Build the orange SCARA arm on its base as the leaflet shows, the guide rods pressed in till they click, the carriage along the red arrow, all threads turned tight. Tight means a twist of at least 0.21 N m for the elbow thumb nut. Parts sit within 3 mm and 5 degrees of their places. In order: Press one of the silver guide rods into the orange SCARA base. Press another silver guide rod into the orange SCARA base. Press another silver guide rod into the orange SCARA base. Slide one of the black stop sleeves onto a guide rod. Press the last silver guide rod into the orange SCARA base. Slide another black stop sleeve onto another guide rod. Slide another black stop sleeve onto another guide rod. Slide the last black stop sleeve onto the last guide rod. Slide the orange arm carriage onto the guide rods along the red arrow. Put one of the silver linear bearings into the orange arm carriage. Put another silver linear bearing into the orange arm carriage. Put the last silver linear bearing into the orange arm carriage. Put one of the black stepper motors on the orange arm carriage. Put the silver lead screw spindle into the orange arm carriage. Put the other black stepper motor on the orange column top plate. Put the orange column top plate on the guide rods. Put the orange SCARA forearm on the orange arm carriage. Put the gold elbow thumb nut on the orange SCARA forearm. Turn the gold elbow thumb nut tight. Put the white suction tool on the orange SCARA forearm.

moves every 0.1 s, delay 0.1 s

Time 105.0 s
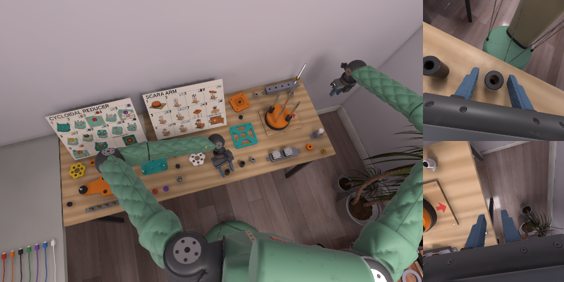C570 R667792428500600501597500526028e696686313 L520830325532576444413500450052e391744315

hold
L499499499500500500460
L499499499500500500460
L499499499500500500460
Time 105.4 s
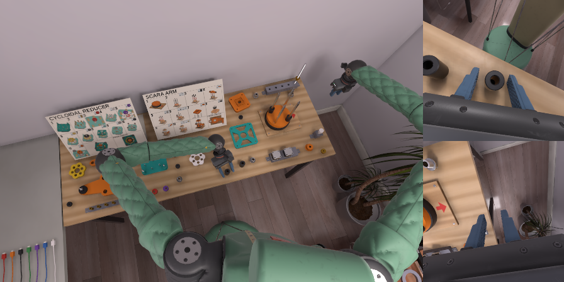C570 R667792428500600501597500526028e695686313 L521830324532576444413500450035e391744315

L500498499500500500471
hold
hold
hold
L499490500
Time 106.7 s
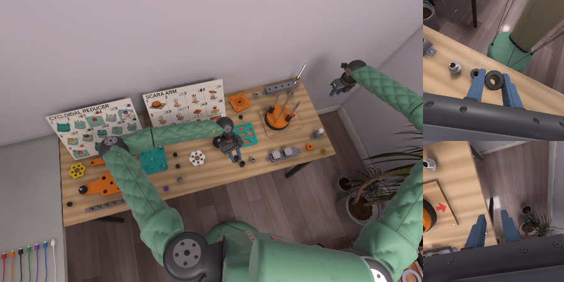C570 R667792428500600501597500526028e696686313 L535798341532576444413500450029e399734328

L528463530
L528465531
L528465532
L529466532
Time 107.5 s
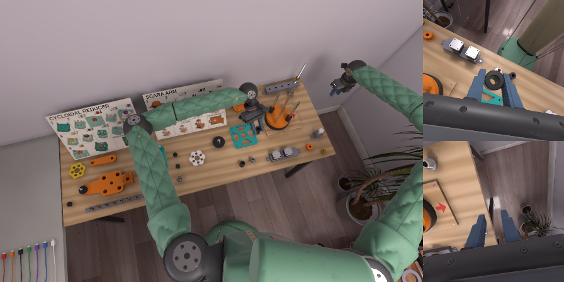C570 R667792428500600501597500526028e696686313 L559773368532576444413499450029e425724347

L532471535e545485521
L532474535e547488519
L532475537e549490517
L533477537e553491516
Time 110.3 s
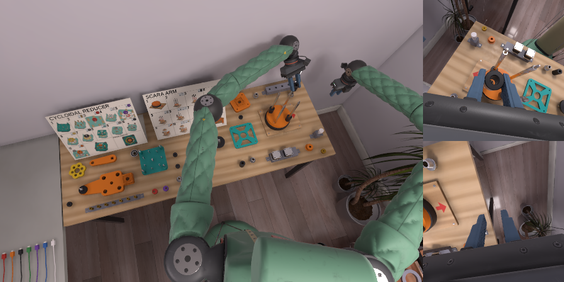C570 R667792428500600501597500526028e696685313 L604763418532576444414500450029e493713360

L498504499
L498504498
L498504498
L499504498
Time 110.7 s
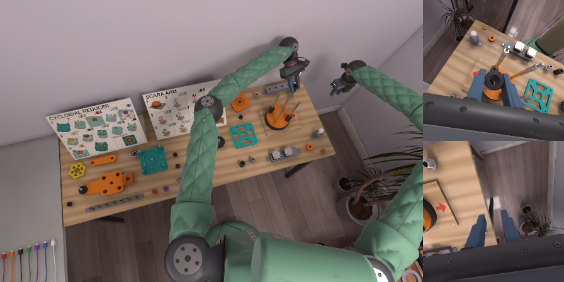C570 R667792428500600501597500526028e696685313 L604766418532576444414500450029e493715360

L499504499
L499504499
hold
hold
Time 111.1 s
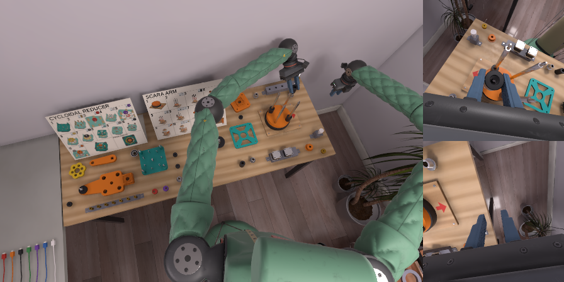C570 R667792428500600501597500526028e696685313 L604768418532576444414500450029e494716359

hold
L498508498
L498519498
L498530499
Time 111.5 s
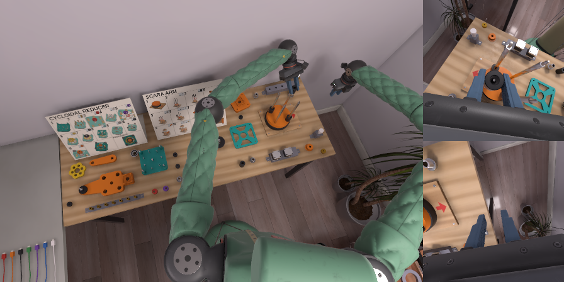C570 R667792428500600501597500526028e696685313 L604773418532576444413500450029e494718359

L499536499
L499541498
L499539498
L498539498
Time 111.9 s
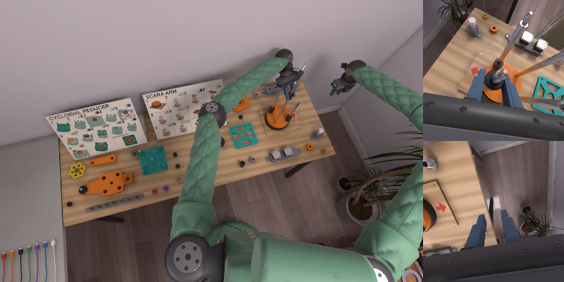C570 R667792428500600501597500526028e696685313 L604789418532576444413500450029e498726357

L498540498
L498539498
L498538498
L498531497
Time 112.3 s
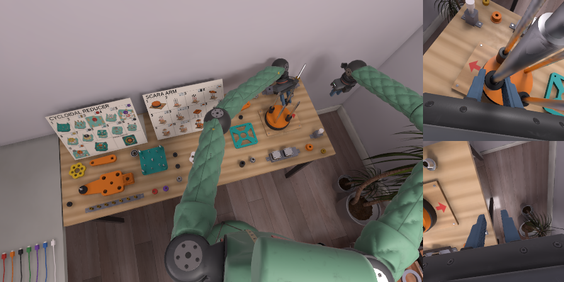C570 R667792428500600501597500526028e696685313 L604806418532576444413500450029e504734354

L498521497
L497512497
L498508497
hold
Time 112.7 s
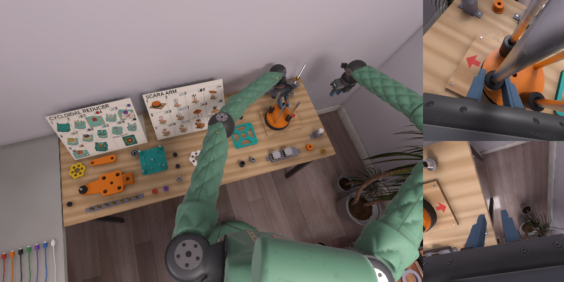C570 R667792428500600501597500526028e696685313 L604813418532576444414500450029e507737352

L498499497
hold
hold
L498498498500500500515
hold
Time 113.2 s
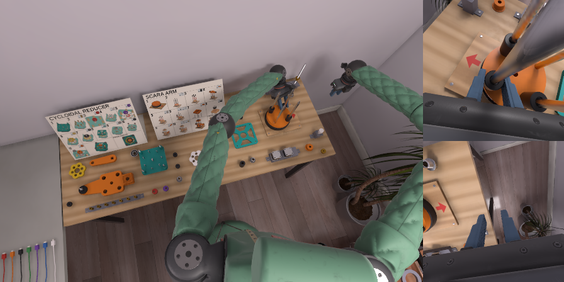C570 R667792428500600501597500526028e696685313 L604814418532576444414500450029e508737352

hold
hold
L497494500
L494487505
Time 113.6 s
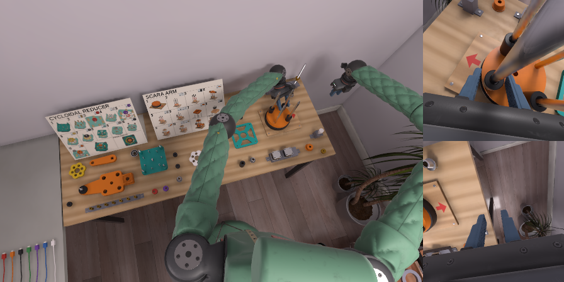C570 R667792428500600501597500526028e696685313 L604814418532576444414500450044e508737352

L491477509
L490470510
L491462507
L495452503
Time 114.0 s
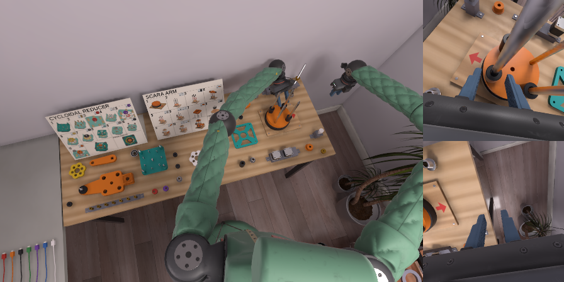C570 R667792428500600501597500526028e696685313 L601805423532576444414500450044e506731354

L497446500
L499442499
L499444498
L500442498
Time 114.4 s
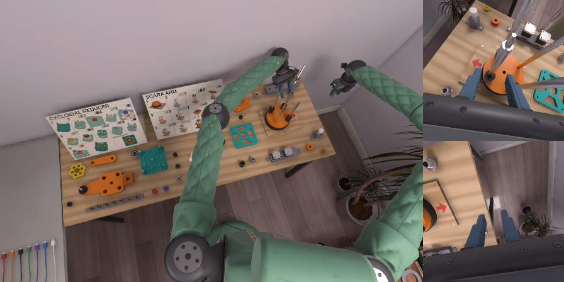C570 R667792428500600501597500526028e696685313 L600783424532577444414500450044e498720358

L498443497
L495444494
L489455485500497500500
L481470472500494500500
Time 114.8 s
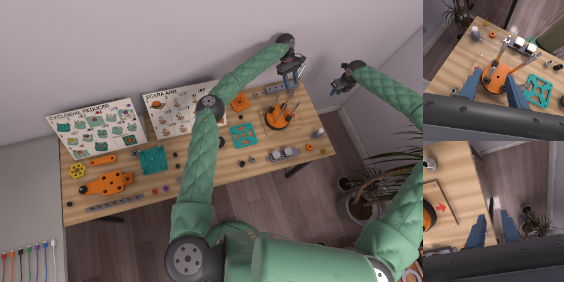C570 R667792428500600501597500526028e696685313 L600760422532577445414500449044e489711361

L473484462499491499508
L470495457499490499500
L469504456499489500500
L470510455499489500500
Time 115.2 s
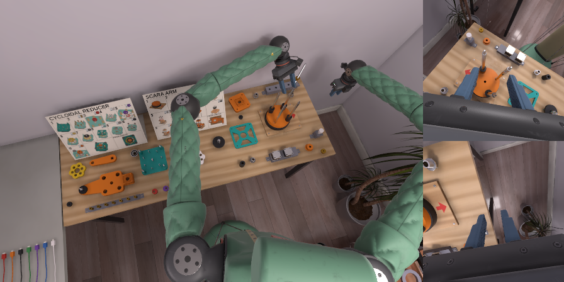C570 R667792428500600501597499526028e696685313 L589755407539577450421500439052e460713359

L470514454499488500500
L471517456500488500500
L471519457500488499500
L471522457499488499500
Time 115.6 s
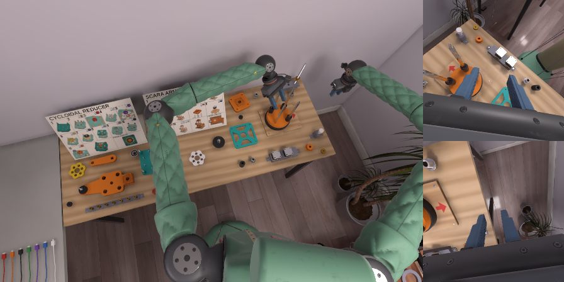C570 R667792428500600501597500526028e696686313 L578761389547577457433500426052e435717352

L471525458499488500500
L472527459500489500500
L473529460500489500500e463512479
L473530461500489500500e465511478
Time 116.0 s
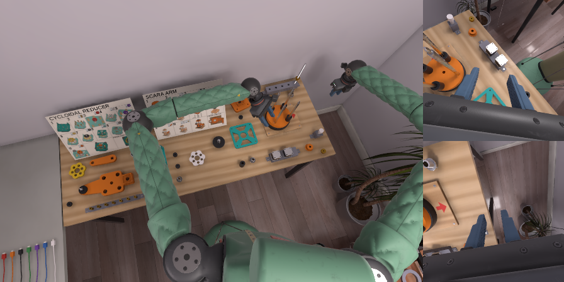C570 R667792428500600501597500526028e696686313 L566771372554577466446501416052e416722343

L474531462499490500500e468513478
L475533463499491500500
L476534465500491500500
L476536466500492500500
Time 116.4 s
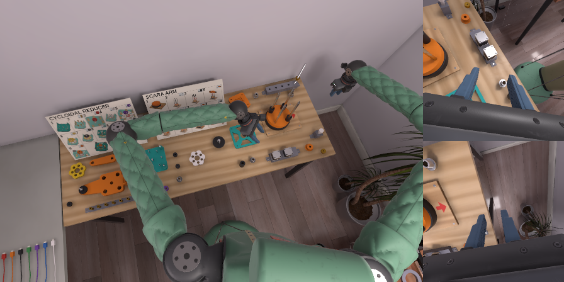C570 R667792428500600501597500526028e696686313 L556785356559577474460500408052e402726332

L477538468500493500500
L479541470500493500500
L481543473500494500500
L485543478500495500500e492519485
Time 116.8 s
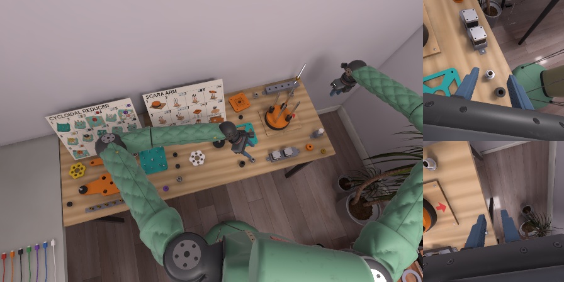C570 R667792428500600501597500526028e696686313 L547802343561577481470500405052e393733322

L489539484500497500500e497516490
L493530490e502514495
L496519495e502510498
L499507498
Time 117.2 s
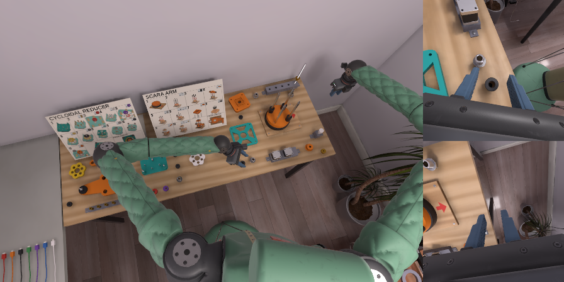C570 R667792428500600501597500526028e695686313 L543817338562577483473500404052e391739319

hold
hold
hold
hold
L499507499500499500500
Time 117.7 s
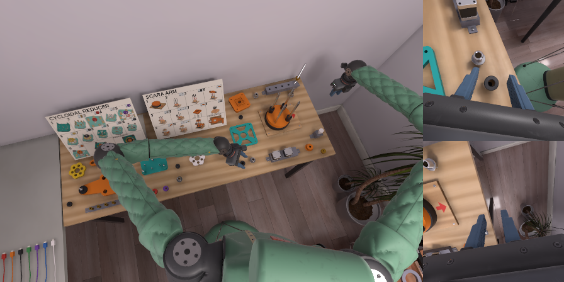C570 R667792428500600501597500526028e696686313 L543819338562577483473500404052e392739319

L499516499
L499521499
L499519499
L499517498
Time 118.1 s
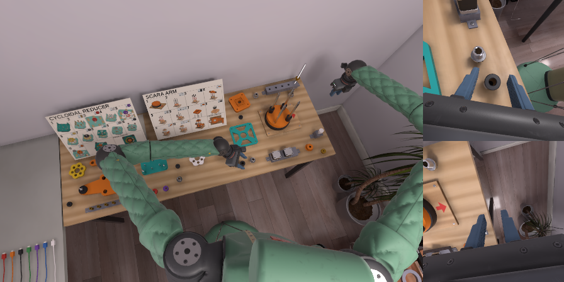C570 R667792428500600501597500526028e695686313 L543825338562577483474500403052e393743318

L499512499
hold
L499501499
hold
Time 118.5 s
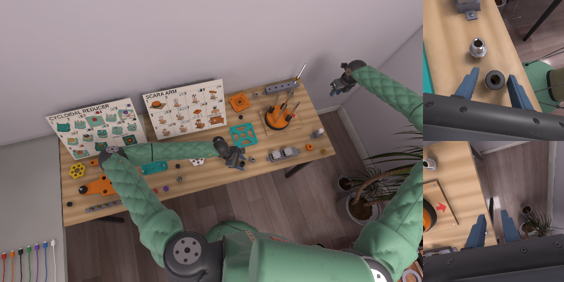C570 R667792428500600501597500526028e696686313 L543830338562577483474500403052e393745317

L500499499501500500460
L500498499501500500460e504499504
L499499499500500500460e504499504
L499499499500500500469
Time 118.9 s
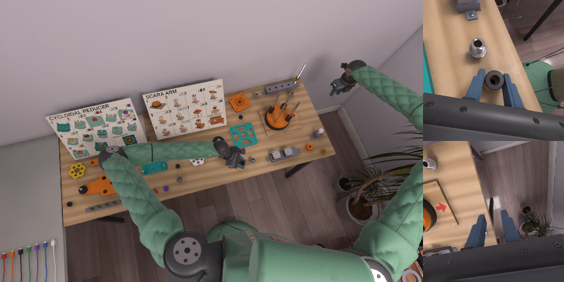C570 R667792428500600501597500526028e695686313 L543830338562577484474500403029e394744318

hold
hold
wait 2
L500489499
L501478500
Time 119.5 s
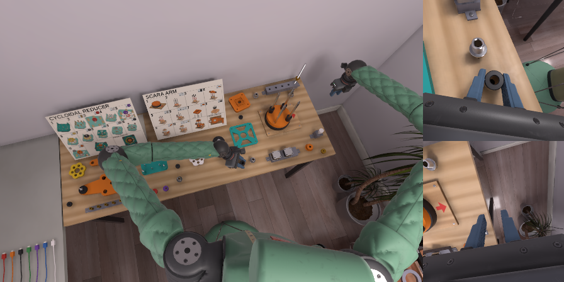C570 R667792428500600501597500526028e695686313 L543829338562577484474500403029e393743318

L506465506500499500500
L512458513500498500500e507484515
L518454521500498500500e513483520
L521455525500497500500e517485521
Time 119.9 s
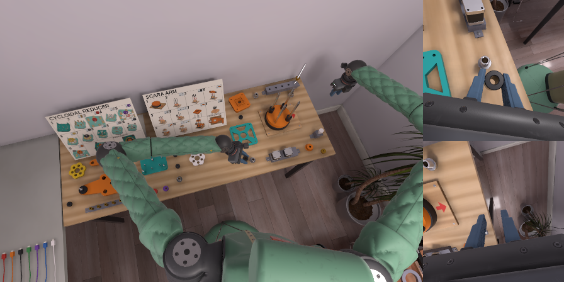C570 R667792428500600501597500526028e696686313 L547813343562577485477501403029e395737323

L523456528500497500500e520487522
L525456529500496499500e522486523
L525459528500496499500
L525458530500496500500
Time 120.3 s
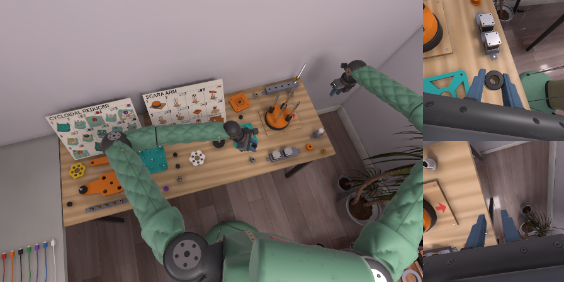C570 R667792428500600501597500526028e696686313 L558795356563576488482500402029e402730331

L525459531500495500500
L526459532501495500500
L526461531501495500500e529485522
L526461532500495499500e531483522
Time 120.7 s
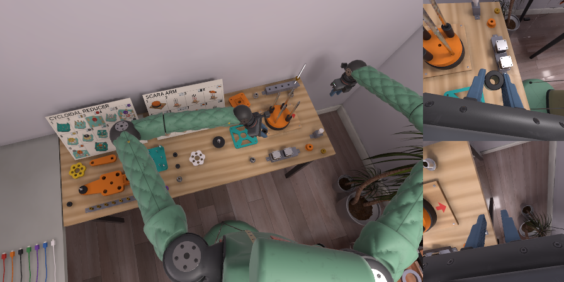C570 R667792428500600501597500526028e696686313 L569779369564577493488500401029e412723340

L526461532500495499500e532484521
L526462532500496500500
L526463532501496500500
L528464534501495500500
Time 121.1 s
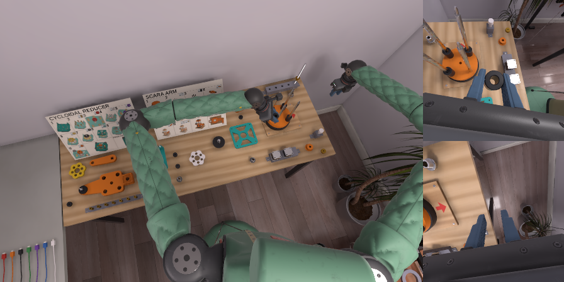C570 R667792428500600501597500526028e696686313 L580763384564577497494500400029e424715348

L528472534500495500500
L526479532500496499500
L517495521
L507508509501498500500
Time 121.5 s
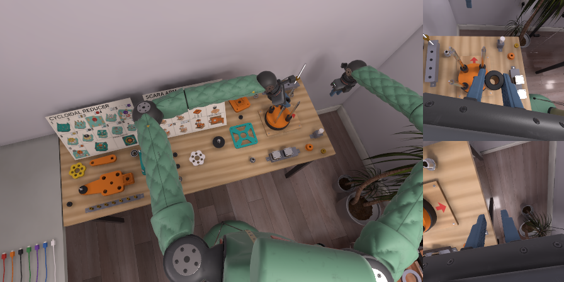C570 R667792428500600501597500526028e696686313 L591756396564577500499500400029e436712353

L500509501501499500500
hold
hold
hold
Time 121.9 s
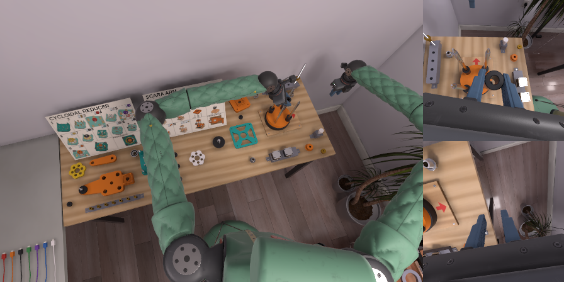C570 R667792428500600501597500526028e696686313 L591758397564577501500501400029e436713353

hold
L499499499
L499500499
L499502499
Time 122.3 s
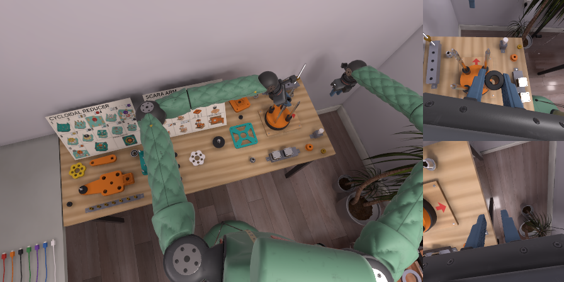C570 R667792428500600501597500526028e696686313 L592759397564577501500501400029e437713353

L499503498
L499503498
L499503499
L499504499
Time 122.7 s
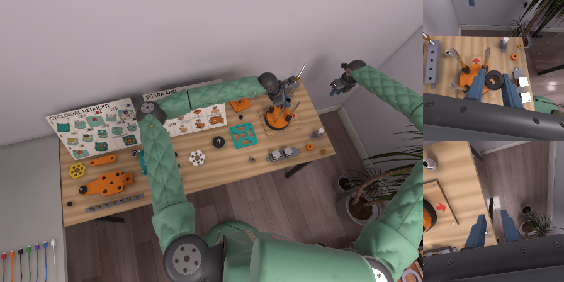C570 R667792428500600501597500526028e696686313 L592761397564577501500501400029e437715353

L499504499
L498504499
L498503499
L499503498
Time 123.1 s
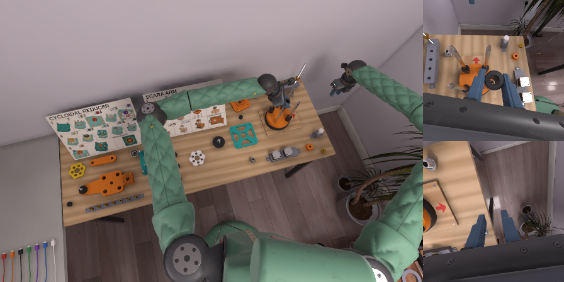C570 R667792428500600501597500526028e696686313 L591763397564577501500501400029e437716353

L499504498
L499504498
L499504499
L499504499
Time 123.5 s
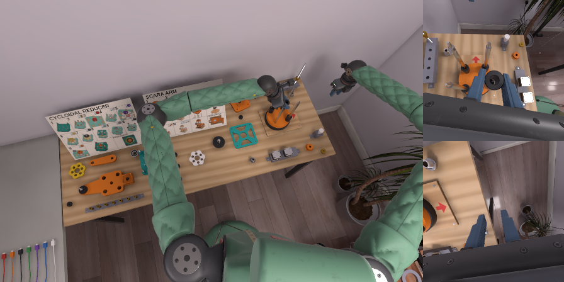C570 R667792428500600501597500526028e696686313 L592765397564577501500501400029e437717353

L499504499
L499504499
L499502499
hold
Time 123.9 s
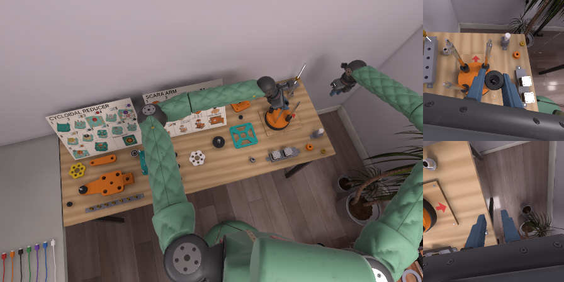C570 R667792428500600501597500526028e696686313 L592768397564577501500500400029e437718353

hold
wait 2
L499508498
L499519498
L499531499e509519499
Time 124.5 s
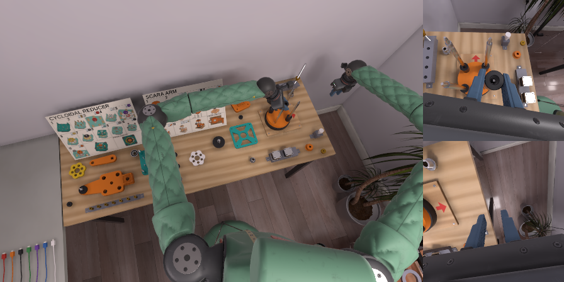C570 R667792428500600501597500526028e696686313 L592772397564577501500501400029e437721352

L498537499e509521498
L498541499
L499541499
L499541499
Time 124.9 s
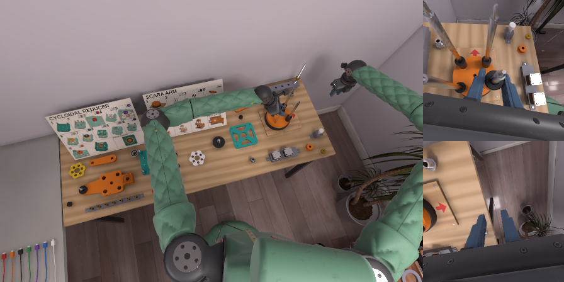C570 R667792428500600501597500526028e696686313 L592791397564577500500500400029e439728351

L498540499
L498540498
L499538499
L499531499
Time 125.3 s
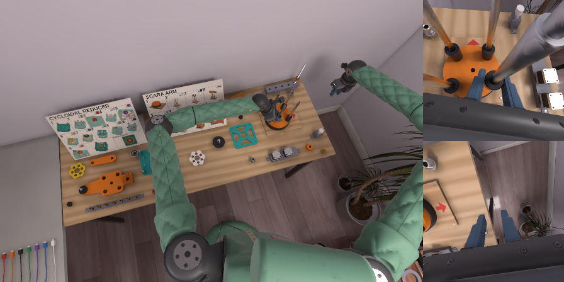C570 R667792428500600501597500526028e696686313 L592806397564577500500500400029e441738348

L499521499e511513499
L499514498
L499508499
L499503499
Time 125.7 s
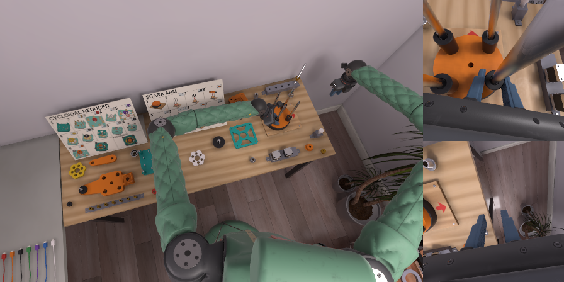C570 R667792428500600501597500526028e696686313 L592813397564577501500501400029e442741348

hold
hold
L499499499500500500515
hold
hold
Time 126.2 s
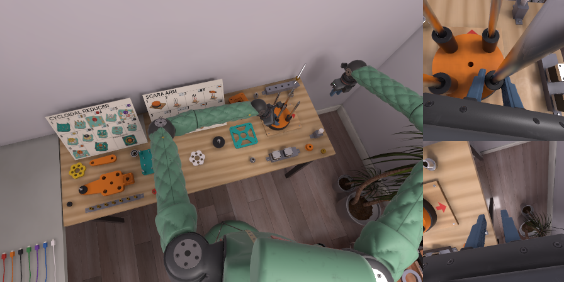C570 R667792428500600501597500526028e696686313 L592814397564577501500500400044e442741348

hold
L495494499
L489487499
L482477499
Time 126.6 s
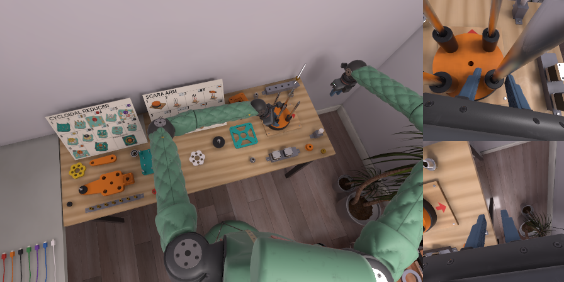C570 R667792428500600501597500526028e696686313 L590812397564577501500501400044e440740347

L476469498
L473464499
L478462499
L486458498
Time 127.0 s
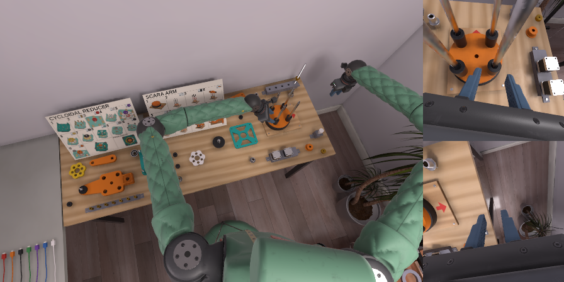C570 R667792428500600501597500526028e696686313 L580798397564577501500501400044e430733346

L493450499e496478505
L498444499e500475507
L500442499e502475507
L494446497
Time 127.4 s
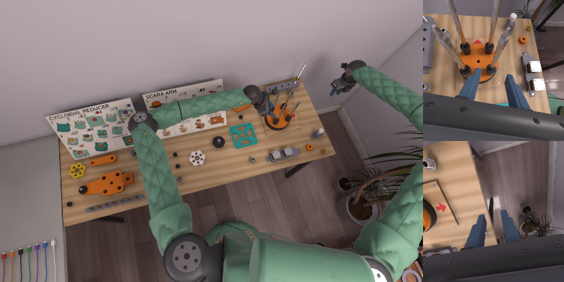C570 R667792428500600501597500526028e696686313 L579777397564577501500501400044e426722348

L484453493500500501500
L469468487499499503500
L456483482500499504500
L449498479500499504500
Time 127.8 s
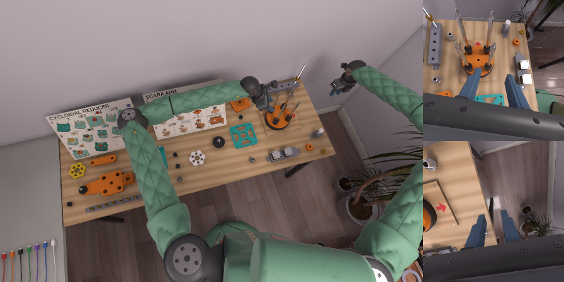C570 R667792428500600501597500526028e696686313 L567763392561579501502501400044e416713344

L446503478500498504500
L447506478499498505500e464496477
L447508478499498506500e465494476
L446508478499498506540e465494474
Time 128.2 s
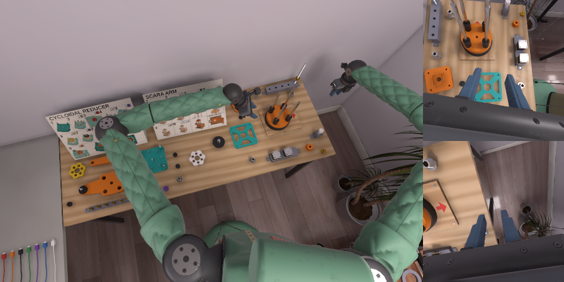C570 R667792428500600501597500526028e696686313 L545765383556583503505501400044e398710333

L447509478500499506540
L447510479500499506540
L447510479499498506540
L446510478499498506523
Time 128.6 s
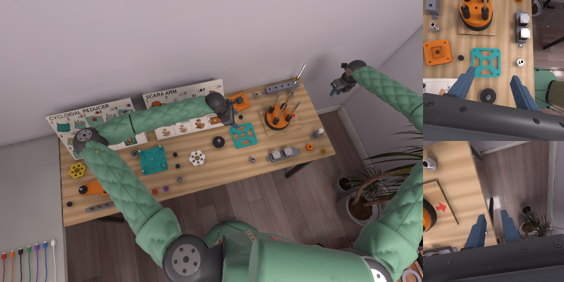C570 R667792428500600501597500526028e696686313 L523770375549587504507501400084e382708318

L448510478499498506500e471496468
L447510478499498506500e473495467
L448510479499498506500e475495467
L447511479499498507500e475497465
